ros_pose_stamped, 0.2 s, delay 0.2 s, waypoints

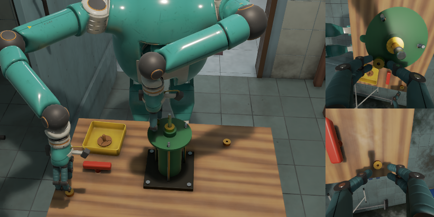R 586 -304 68, 15 -1 -99, 98 -10 15, 33, tips 0 -25 145, 12 25 147, -12 24 147. L 475 -32 205, -16 1 -99, 98 -8 -16, 32, tips 0 25 145, 12 -23 146, -12 -24 147. Base. Camera 1347 -26 1049, -74 1 -67, 3 100 -1
right_pose: {position: {x: 0.5857, y: -0.3035, z: 0.0682}, orientation: {x: 0.740, y: 0.668, z: 0.053, w: 0.054}}
right_gripper: {position: 0.0329}
right_thumb: {thumb_x: 0.0000, thumb_y: -0.0254, thumb_z: 0.1452}
right_index: {index_x: 0.0115, index_y: 0.0248, index_z: 0.1468}
right_middle: {middle_x: -0.0115, middle_y: 0.0244, middle_z: 0.1467}
left_pose: {position: {x: 0.4746, y: -0.0321, z: 0.2050}, orientation: {x: -0.734, y: -0.675, z: 0.052, w: 0.058}}
left_gripper: {position: 0.0317}
left_thumb: {thumb_x: 0.0000, thumb_y: 0.0250, thumb_z: 0.1451}
left_index: {index_x: 0.0115, index_y: -0.0234, index_z: 0.1463}
left_middle: {middle_x: -0.0115, middle_y: -0.0243, middle_z: 0.1466}
base: {forward: 0.0000, left: 0.0000, turn_left: 0.000}

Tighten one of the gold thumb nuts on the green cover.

right_pose: {position: {x: 0.5850, y: -0.3034, z: 0.0673}, orientation: {x: 0.740, y: 0.668, z: 0.053, w: 0.054}}
right_gripper: {position: 0.0321}
right_thumb: {thumb_x: 0.0000, thumb_y: -0.0252, thumb_z: 0.1455}
right_index: {index_x: 0.0115, index_y: 0.0239, index_z: 0.1461}
right_middle: {middle_x: -0.0115, middle_y: 0.0250, middle_z: 0.1467}
left_pose: {position: {x: 0.4740, y: -0.0306, z: 0.2045}, orientation: {x: -0.583, y: -0.809, z: 0.061, w: 0.046}}
left_gripper: {position: 0.0305}
left_thumb: {thumb_x: 0.0000, thumb_y: 0.0251, thumb_z: 0.1450}
left_index: {index_x: 0.0115, index_y: -0.0237, index_z: 0.1464}
left_middle: {middle_x: -0.0115, middle_y: -0.0245, middle_z: 0.1466}
base: {forward: 0.0000, left: -0.0002, turn_left: 0.000}
